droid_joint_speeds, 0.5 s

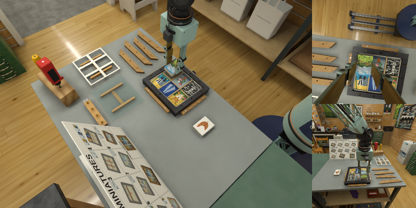R joints 52 38 96 0 46 -53, 527 -632 904, 0 0 -100, -1 100 0, 54. Torso joints 29. Base. Camera 976 -209 1583, -32 -39 -86, -78 62 1

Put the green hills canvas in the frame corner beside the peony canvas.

[0.00, 0.04, 0.02, 0.00, -0.06, 0.00, 0.73, 0.000, 0.000, 0.000, 0.000]
